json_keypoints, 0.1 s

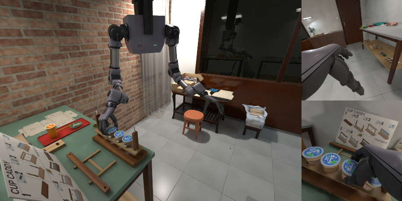R 438 -369 903, 37 14 -92, 54 -84 9, 49, tips 15 14 124, 23 79 125, 5 77 125, -12 42 56, -28 39 51. L 458 353 874, 44 -22 -87, -75 -62 -23, 96, tips 15 12 123, 26 -105 124, 5 -106 125, -16 -106 122, -40 -102 103. Base. Camera 1137 -369 1380, -86 31 -40, 35 94 -3
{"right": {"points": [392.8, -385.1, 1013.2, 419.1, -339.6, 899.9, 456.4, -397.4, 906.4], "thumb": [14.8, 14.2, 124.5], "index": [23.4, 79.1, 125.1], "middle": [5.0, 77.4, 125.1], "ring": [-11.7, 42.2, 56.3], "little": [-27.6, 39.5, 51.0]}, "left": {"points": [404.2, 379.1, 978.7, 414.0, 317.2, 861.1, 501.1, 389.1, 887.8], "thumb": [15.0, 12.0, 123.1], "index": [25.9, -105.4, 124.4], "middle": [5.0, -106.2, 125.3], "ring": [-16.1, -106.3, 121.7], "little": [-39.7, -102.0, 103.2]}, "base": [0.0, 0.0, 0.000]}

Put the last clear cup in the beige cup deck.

{"right": {"points": [393.1, -384.9, 1013.2, 423.2, -345.5, 900.5, 452.7, -391.2, 905.6], "thumb": [14.9, 20.3, 124.5], "index": [23.4, 76.1, 125.1], "middle": [5.0, 74.4, 125.1], "ring": [-11.5, 41.8, 56.5], "little": [-27.3, 39.2, 51.8]}, "left": {"points": [404.1, 379.3, 978.8, 413.9, 317.4, 861.2, 500.9, 389.3, 887.8]}, "base": [-0.1, -0.1, 0.000]}
